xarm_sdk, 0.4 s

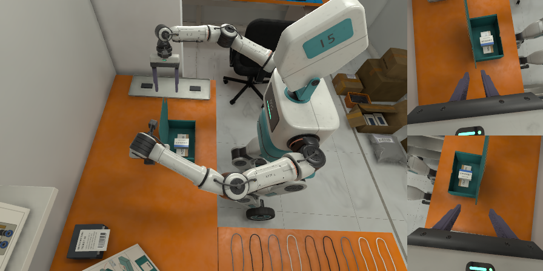R 605 -187 979, -1 34 -94, 100 2 -1, 86. L 609 191 978, 0 -33 -94, -100 0 0, 36. Base. Camera 461 603 1793, -4 -54 -84, -100 -1 5
right.set_servo_cartesian([604.9, -186.5, 978.7, -179.7, -20.0, 90.8])
right.set_gripper_position(571)
left.set_servo_cartesian([608.9, 191.2, 977.9, 179.9, -19.4, -89.8])
left.set_gripper_position(239)
base.move(0.0, 0.0, 0.0)

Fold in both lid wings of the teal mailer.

right.set_servo_cartesian([606.1, -178.7, 955.9, -180.0, -19.6, 90.5])
right.set_gripper_position(305)
left.set_servo_cartesian([607.1, 182.6, 955.8, 179.9, -19.4, -89.5])
left.set_gripper_position(199)
base.move(-0.1, -0.1, 0.0)
